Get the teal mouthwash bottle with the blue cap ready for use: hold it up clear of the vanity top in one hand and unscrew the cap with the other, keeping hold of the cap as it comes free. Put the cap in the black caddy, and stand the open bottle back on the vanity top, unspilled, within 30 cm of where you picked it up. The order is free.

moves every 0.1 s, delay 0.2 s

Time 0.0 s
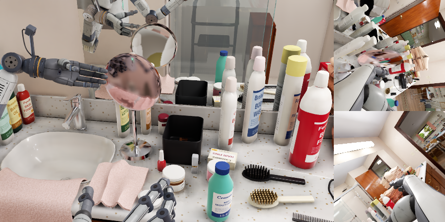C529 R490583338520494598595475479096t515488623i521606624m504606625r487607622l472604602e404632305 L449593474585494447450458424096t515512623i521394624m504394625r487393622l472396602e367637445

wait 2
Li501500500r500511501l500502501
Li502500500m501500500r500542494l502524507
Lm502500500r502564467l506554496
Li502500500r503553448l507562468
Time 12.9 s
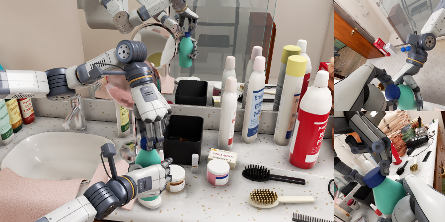C529 R492642429494537593600500506059t515509624i521601626m504566626r488579622l472581609e425618334 L492618421500600500452500588030t515476624i523431626m507432625r490457556l478458551e428599466

Rt504539487i499478500m500482493r500494499 Lt505461483i498522492m499518492
Rt504536488r500494499l500497500 Lt506456480i497524491m499521491
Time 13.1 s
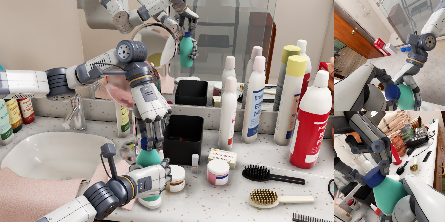C529 R492642429494537593600500506046t515519623i521594628m504566625r488580622l472582609e425618334 L492618421500600500452500588030t515477624i523431626m507432625r490457556l478458551e428599466

Rt504535489m501483493r500494499l500496500 Lt506454478i497526490m499522490
R501500499499500501500i500491500m502482492r500497500l500494501
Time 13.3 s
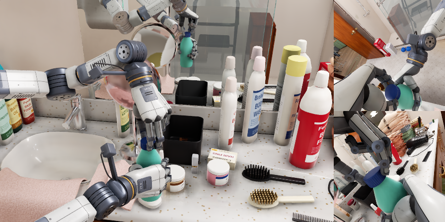C529 R492642429494537593600500506041t515522622i520591628m504565625r488577621l472581609e425618334 L492618421500600499452501588030t515476624i524431625m506432625r490457556l478458551e428599466

R501500499i501495500r500498500 L499499499501496500500i497525491
L499499500501491500500
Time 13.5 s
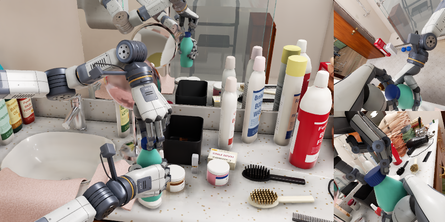C529 R492642429495537593600499506034t515524621i520581628m503565625r488576621l472582609e425618334 L492618421500600499452501588029t514476624i523432625m506432625r490457556l478458551e428599466

L498499500500485501500e492498508
L498500501500481501500
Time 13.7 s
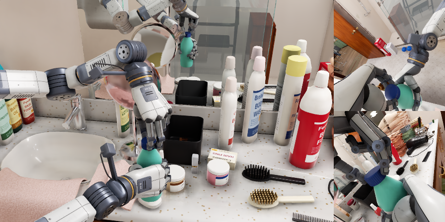C529 R492642429494537593600500506035t516524622i520583628m505564625r488576621l472582609e425618334 L492618421501600500450501587029t514476624i524432625m506432625r490457556l478458551e428599466

L499500501500477500500t511455479m499523490
R501500499 L499499501500473500500t514455478
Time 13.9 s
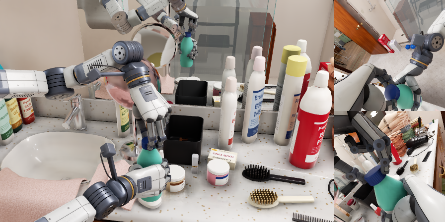C529 R492642429494537593600500506034t516524621i521583627m505564625r488576621l472582609e425618334 L492618421500600500441501581028t511475624i524433625m506432625r490457556l478458551e426599468

Rt502532490i500492501l501495500 L499499501500469500500
L499500502500467500500t520455478m498525488
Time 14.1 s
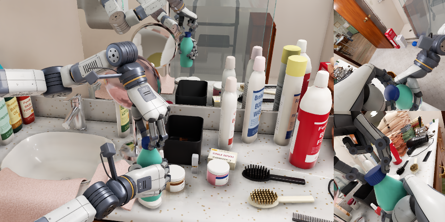C529 R492642429494537593600500507034t516525621i521583627m505564625r488576621l472582609e425618334 L492618421500600499430501571028t507475623i524433625m507431625r490457556l478458551e424599469

L499499502501463500500
Ri499489500m499484493r500501500 L499499502501459501500t527455478
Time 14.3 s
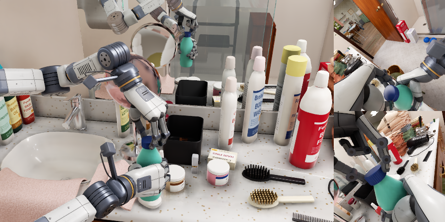C529 R492642429493537593600500507034t516525621i521584627m505564625r488576621l472582609e425618334 L492618421500600499416501554026t502474623i525435625m507431625r490457556l478458551e423599470

L500499502500462500500
L500499502501469500500t530455477m502525488
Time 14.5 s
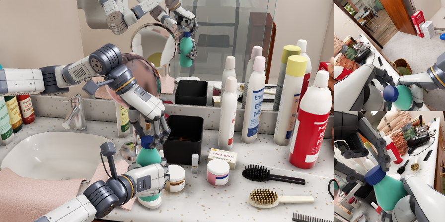C529 R491642429492537592600501508034t516525621i521586628m505563625r488575621l473581609e425617334 L492618421501600499405501531024t499474622i525437624m503431625r490457556l478458551e423599470

Rt503531491i500492501m501485493r500499500l500494501 L499499501501475501500
L499499499500481501500t520454477i495526490m503523489
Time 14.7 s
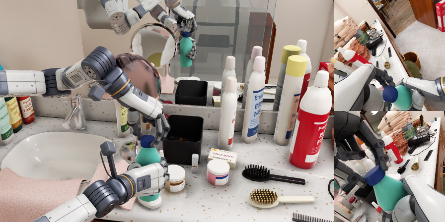C529 R491642429492538592600501508033t515525621i521583628m504563625r488576621l473582609e425617334 L492618421501600499400501504024t499474622i525438624m503431625r490457556l478458551e425600468

L499499498500484500500t507458479i495533487m502520490
Ri500489500l500495500 L499499497500484500500t499460481m501517491
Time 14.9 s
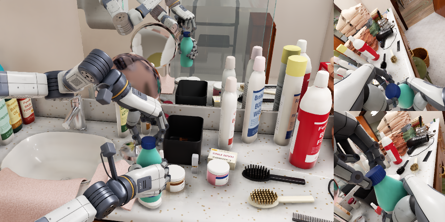C529 R492642428494537593600500507033t515525621i520584628m504563625r488576621l472582609e425617333 L492618422500600500401500485027t521473623i525429626m503434625r490457556l478458551e428601465

L499499496500484500500t493460482e510498491
L499499496499485500500t490461482e509493494
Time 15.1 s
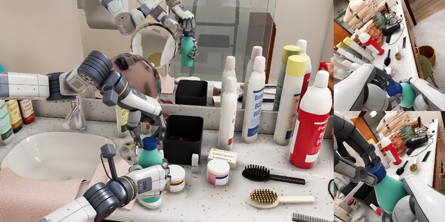C529 R492642428494537593600500506035t515525621i520586628m505563625r488576621l473581609e425618333 L491618422500600500404500473024t531472623i524428626m505438624r490457556l478458551e430601463

L499499497499485500500t488461482e509492494
L500499498500485500500e510491493
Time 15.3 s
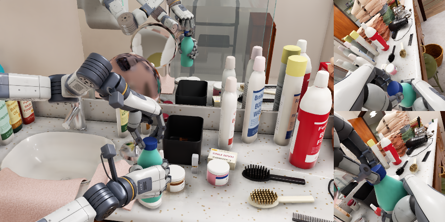C529 R493642428494536593600500506033t516525621i520584628m505563625r488576621l473581609e425618333 L491618422500600500408500461023t533471622i521428626m505439624r490457556l478458551e432601461

Rl500494501 L500499497500485500500t488461481e509484497
L500499497499485500500e509476499
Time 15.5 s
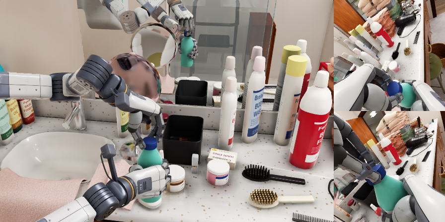C529 R492642428494536593600500506033t516525621i520583628m505563625r488576621l473581609e425618333 L491618422500600500415500447024t529472623i522428626m504438624r490457556l478458551e435598459

L500499498499485500500t490460481i498533487m501518490e508470501
L500500498500484500500e508469499
